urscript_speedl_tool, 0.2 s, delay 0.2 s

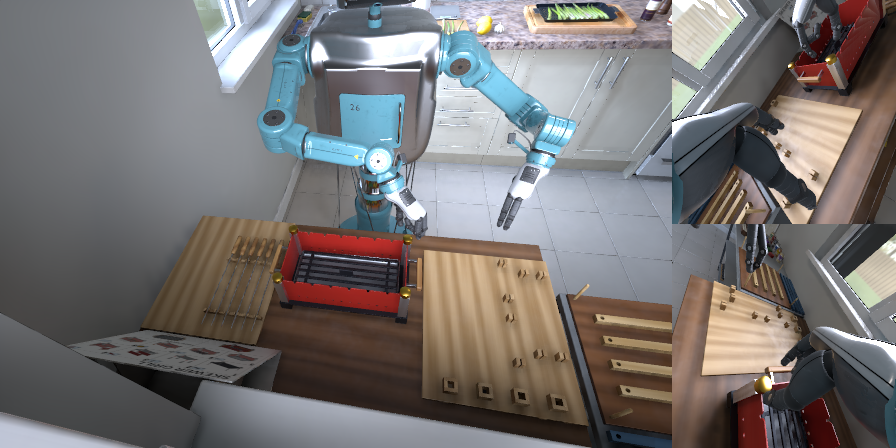R 147 718 577, 1 100 0, 64 -1 -77, 30, tips 15 16 125, 15 79 126, 6 43 78. L 421 704 615, 0 100 0, 56 0 83, 96, tips 15 13 123, 21 -104 125, 4 -106 125. Base. Camera 921, -6 76 64, 100 8 0

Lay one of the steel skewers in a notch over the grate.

speedl(in_tool([0.000, 0.000, 0.000, 0.00, 0.00, 0.00]), a=5) # right
rq_move(0) # right
set_thumb([0.000, -0.015, -0.004]) # right
set_index([0.002, 0.010, -0.003]) # right
set_middle([-0.002, 0.070, 0.007]) # right
speedl(in_tool([0.000, 0.000, 0.000, 0.00, 0.00, 0.00]), a=5) # left
rq_move(0) # left
set_thumb([0.000, 0.000, 0.000]) # left
set_index([0.000, 0.000, 0.000]) # left
set_middle([0.000, 0.000, 0.000]) # left
set_base([0.000, 0.000, 0.00])
